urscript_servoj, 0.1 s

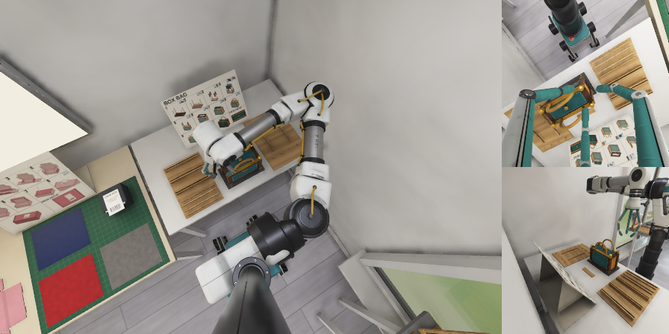R joints 94 44 -84 143 98 -93 70, 365 -83 277, 1 1 -100, 87 49 1, 50, tips 0 -31 200, 27 16 200, -27 16 199. Torso joints 438. Base. Camera 30 -36 1131, 31 -18 -93, -50 -87 0
servoj([1.6436, 0.7650, -1.4629, 2.4945, 1.7110, -1.6242, 1.2226])
rq_move(182)
set_thumb([0.000, -0.031, 0.200])
set_index([0.027, 0.016, 0.200])
set_middle([-0.027, 0.016, 0.199])
set_torso([0.438])
set_base([0.000, 0.000, 0.0000])

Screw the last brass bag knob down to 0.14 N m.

servoj([1.6998, 0.6964, -1.4039, 2.4812, 1.8188, -1.6440, 1.2893])
set_index([0.028, 0.015, 0.199])
set_torso([0.440])
set_base([0.000, 0.000, -0.0002])
